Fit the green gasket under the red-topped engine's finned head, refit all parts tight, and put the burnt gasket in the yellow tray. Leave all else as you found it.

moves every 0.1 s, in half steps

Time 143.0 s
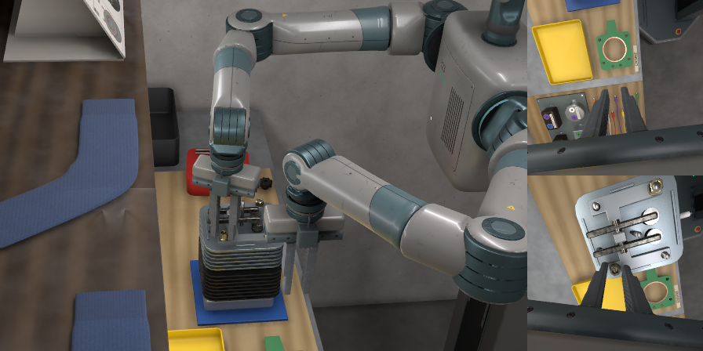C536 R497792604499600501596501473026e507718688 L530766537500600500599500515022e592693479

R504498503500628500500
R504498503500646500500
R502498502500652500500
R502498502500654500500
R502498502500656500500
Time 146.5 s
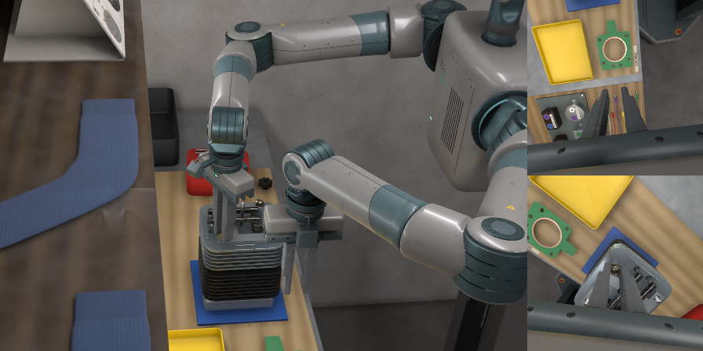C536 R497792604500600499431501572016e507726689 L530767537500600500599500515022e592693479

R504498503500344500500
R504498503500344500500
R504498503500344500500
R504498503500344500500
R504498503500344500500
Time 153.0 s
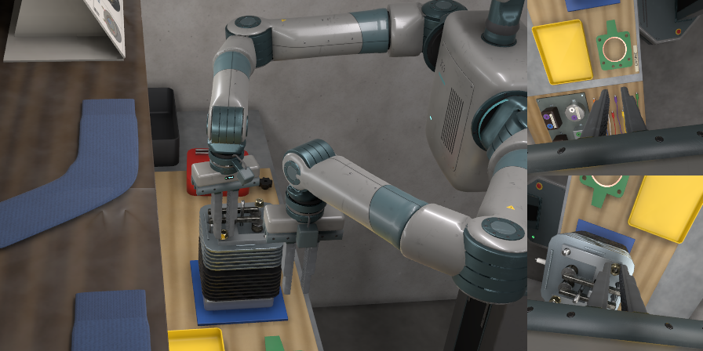C536 R497792604501600500410501457016e507722689 L530766537500600500599500515022e592693479

R504498503500344500500
R504498503500344500500
R504498503500344500500
R504498503500344500500
R504498503500344498500
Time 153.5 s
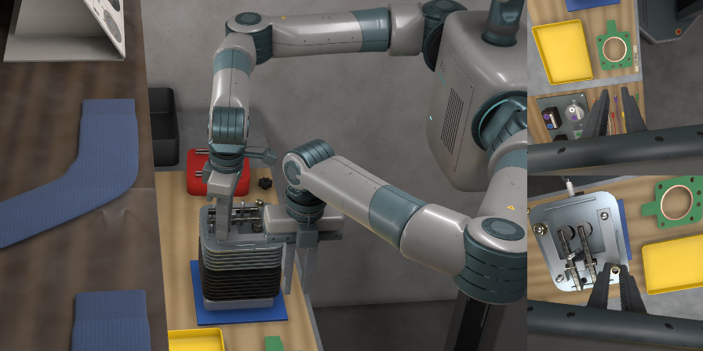C536 R497792604500600501491501400016e507720688 L530766537500600500599500515022e592693479

R504498503500344500500
R502498502500344500500
R502498502500344500500
R502498502500344500500
R502498502500372500500
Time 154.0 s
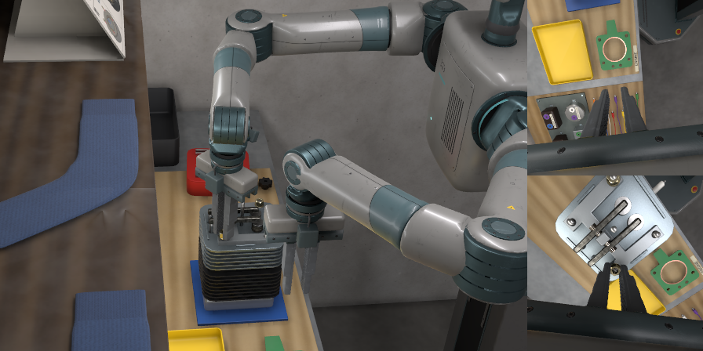C536 R497792604499600501582501442016e506718688 L530766537500600500599500515022e592693479

R502498502500416500500
hold
hold
hold
hold
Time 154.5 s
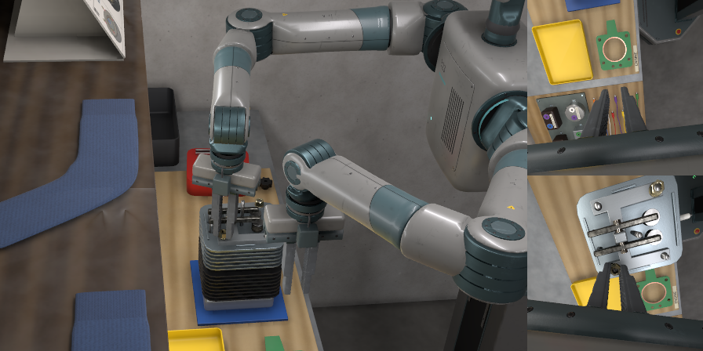C536 R497792604499600501597501475016e506718688 L530766537500600500599500515022e592693479

R502498502500508500510
R501498504500546500509
R501498504500592500500
R503498505500628500500
R504498503500646500500
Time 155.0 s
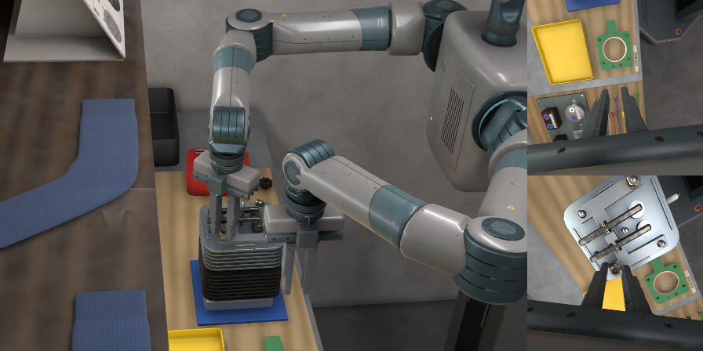C536 R497792604499600501582501443025e506718688 L530766537500600500599500515022e592693479

R504498503500652500500
R504498503500654500500
R502498502500656500500
R502498502500656500500
R502498502500656500500
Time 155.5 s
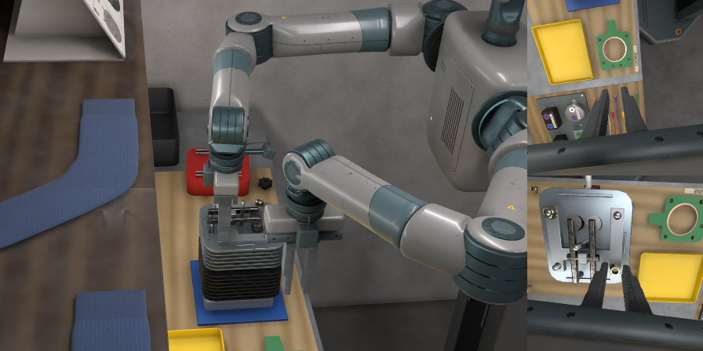C536 R497792604500600501493501400025e507720688 L530766537500600500599500515022e592693479

R502498502500656500500
R502498502500656500500
R502498502500656500500
R504498503500656500500
R504498503500656500500
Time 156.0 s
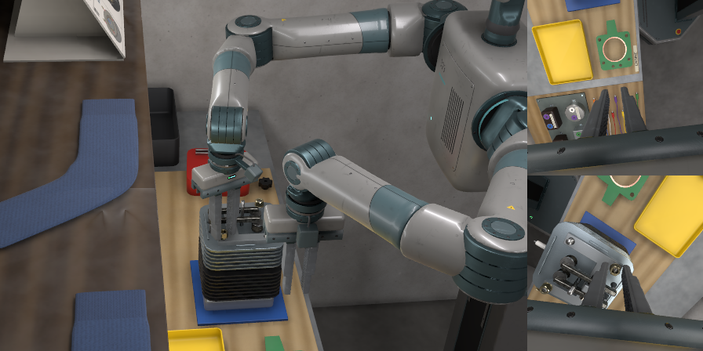C536 R497792604501600500411501455025e507722689 L530766537500600500599500515022e592693479

R504498503500656500500
R502498502500656500500
R502498502500656500500
R502498502500656500500
R502498502500656500500
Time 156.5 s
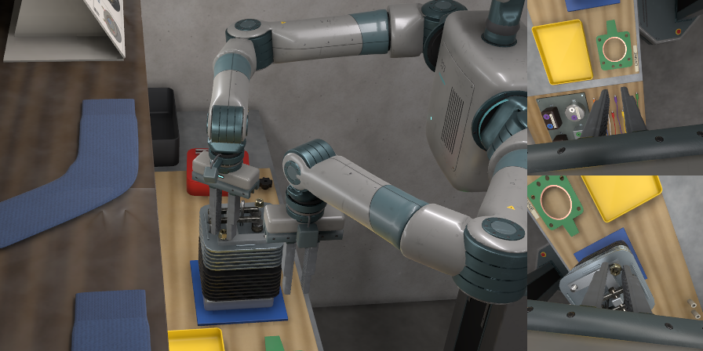C536 R497792604501600499416501554025e507725689 L530766537500600500599500515022e592693479

R502498502500656500500
R502498502500654500500
R501498504502654500500
R502498502500656500500
R502500502500656500500
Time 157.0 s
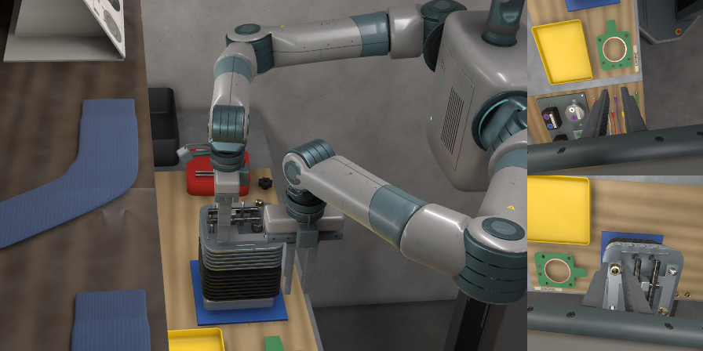C536 R497792604500600499504501600025e507728689 L530766537500600500599500515022e592693479

R502500502500654500500
R502498502500618500500
R504498503500570500475
R504498503500494500500
R502498502500428500500
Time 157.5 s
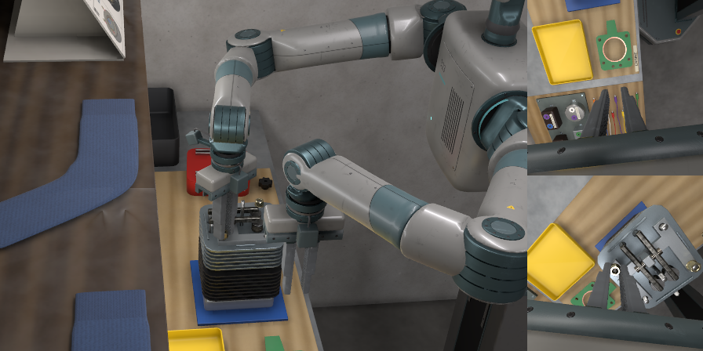C536 R497792604499600499567501575016e508730689 L530766537500600500599500515022e592693479

R502498502500378500500
R502498502500354500500
R502496502500346500500
R502496502500344500500
R504496503498342500500
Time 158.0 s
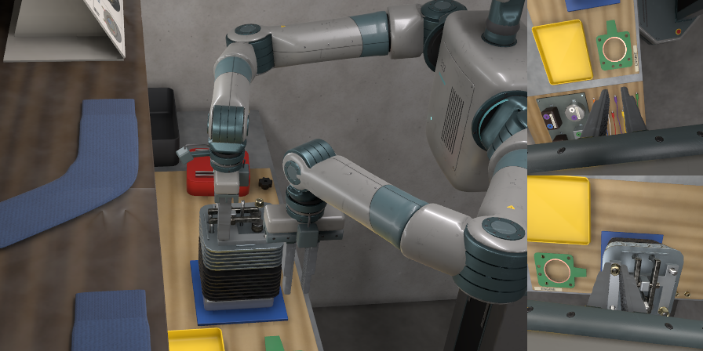C536 R497792604500600499483501599016e507727689 L530766537500600500599500515022e592693479

R504496503498342500500
R504496503498342500500
R504496503498342500500
R504496503498342500500
R504496503498340500500
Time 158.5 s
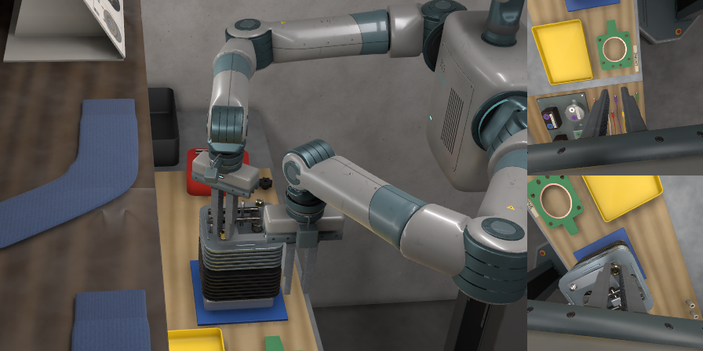C536 R497792604501600500406501534016e507724689 L530767537500600500599500515022e592693479

R504496503498340500500
R504494503498340500500
R504494503500342500500
R504494503500342500500
R504494503500342500500
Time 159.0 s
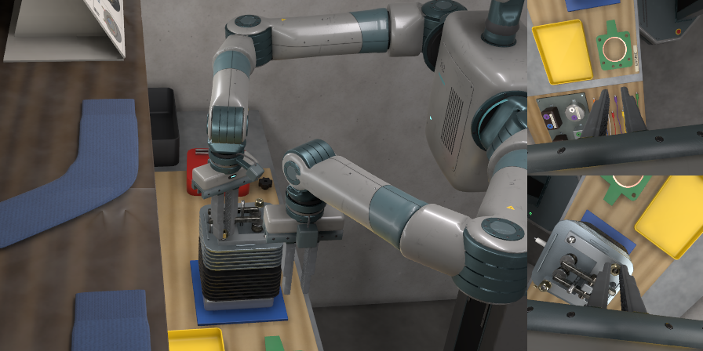C536 R497792604501600501424501435016e507721688 L530767537500600500599500515022e592693479

R504494503500342500500
R504494503500342500500
R502494502500342500500
R502494502500342500500
R502494502500342500500
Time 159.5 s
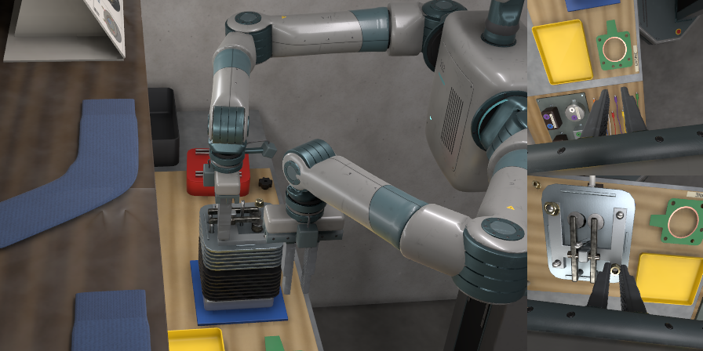C536 R497791604500600501519501402016e507719688 L530766537500600500599500515022e592693479

R502494502500342500500
R502492502500344500500
R502490502500378500500
R501490504500424500500
hold
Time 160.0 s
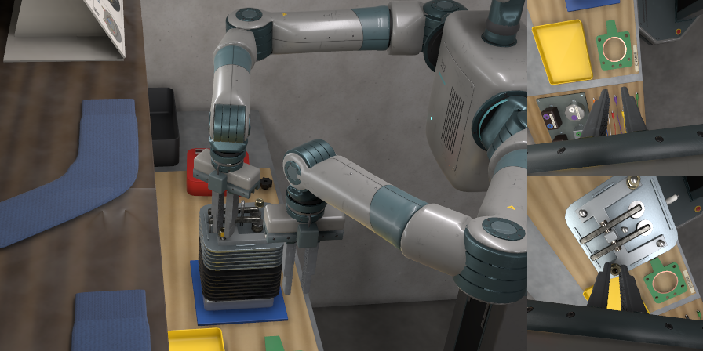C536 R497790604499600501589501455016e506717688 L530766537500600500599500515022e592693479

hold
hold
R504498503
hold
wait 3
R502478502
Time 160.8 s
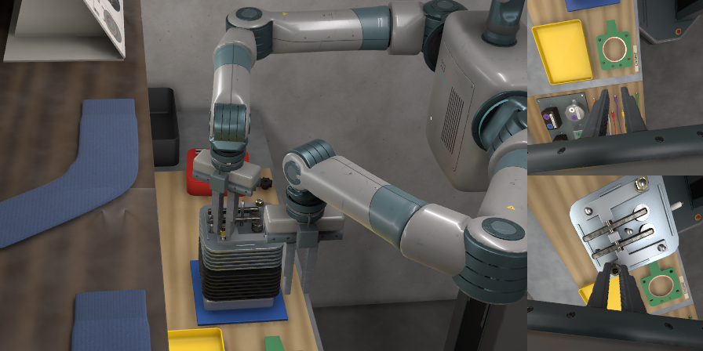C536 R497790604499600501591501460016e506717688 L530766537500600500599500515022e592693479

R503454507
R507426519500504500500
R514412539500506500500
R524418570500510500500
R533436600500512500500
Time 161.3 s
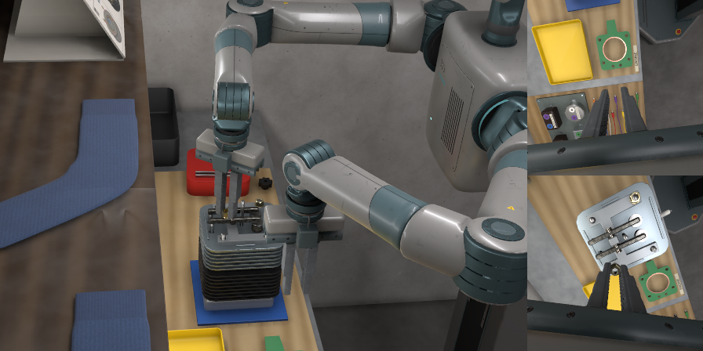C536 R498778608499600500590501457016e506710693 L530767537500600500599500515022e592693479

R541464626500516498500
R547488641500520498500
R550514647502524498500
R552534650502526498500e527514642
R552552650502526498500e533526641
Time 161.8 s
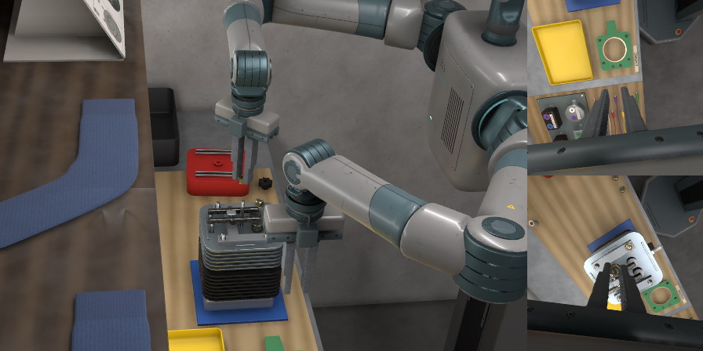C536 R506776633499600501584501446016e508709718 L530766537500600500599500515022e592693479

R550566645502526498500
R549582639502526498500
R545596630500526500500
R542610622500526500500
R541618616500526500500
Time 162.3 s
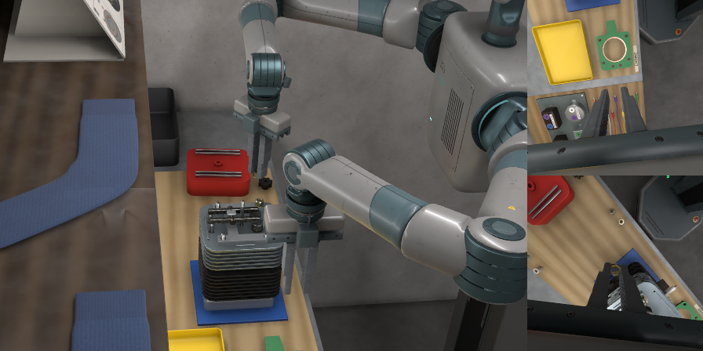C536 R515792659499600501573501432016e518718744 L530766537500600500599500515022e592694479

R540622611502526500500
R540622609502524500500
R538624609502522500500
R538624609500520500500e578550585
R536626605500516500500
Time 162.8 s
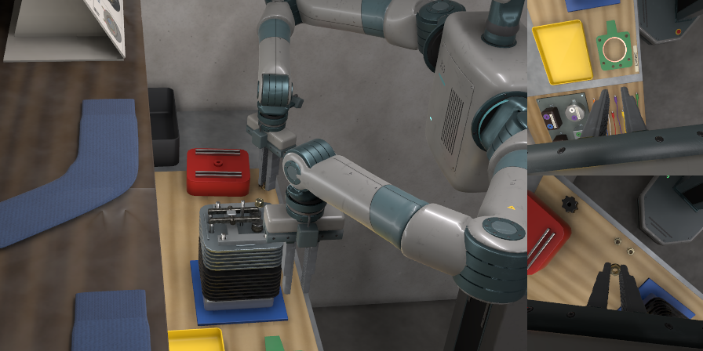C536 R522816680500600502561502421016e531731762 L530766537500600500599500515022e592694479

R534628596500512500500
R527622575500508500500
R520612552
R512588530
R506562513
